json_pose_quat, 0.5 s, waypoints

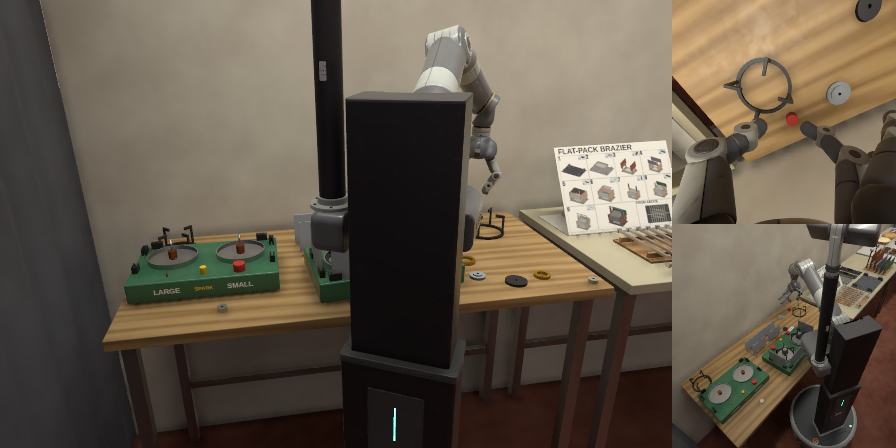R 760 -33 150, -1 3 -100, 1 100 3, 45, tips 0 -35 176, 30 124 157, 0 33 178, -30 125 157. Base. Camera -921 -193 656, 87 35 -36, 36 -93 -3
{"arm": {"position": [0.760, -0.033, 0.150], "rotation": [0.004, -0.006, -1.000, -0.017], "gripper": 0.045, "thumb": [0.000, -0.035, 0.176], "index": [0.030, 0.124, 0.157], "middle": [0.000, 0.033, 0.178], "ring": [-0.030, 0.125, 0.157]}, "base": [0.000, 0.000, 0.000]}

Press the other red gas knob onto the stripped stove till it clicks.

{"arm": {"position": [0.802, -0.008, 0.100], "rotation": [0.004, 0.274, -0.962, -0.019]}}
